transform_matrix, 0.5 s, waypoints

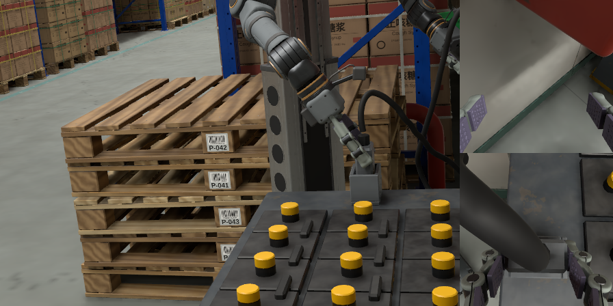R 601 -374 92, 40 40 -83, 71 -70 0, 59. L 277 299 124, 79 8 -61, 8 -100 -3, 106. Camera 1694 -1290 485, -84 48 -25, 51 85 -10
right matrix: 0.583 0.710 0.395 0.601 0.587 -0.705 0.399 -0.374 0.561 -0.001 -0.828 0.092; gripper: 0.059
left matrix: 0.614 0.078 0.786 0.277 0.026 -0.997 0.078 0.299 0.789 -0.028 -0.614 0.124; gripper: 0.106

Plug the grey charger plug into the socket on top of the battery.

right matrix: 0.588 0.709 0.389 0.601 0.590 -0.705 0.393 -0.373 0.553 -0.001 -0.833 0.091; gripper: 0.083
left matrix: 0.613 0.078 0.786 0.278 0.027 -0.997 0.079 0.299 0.789 -0.027 -0.613 0.124
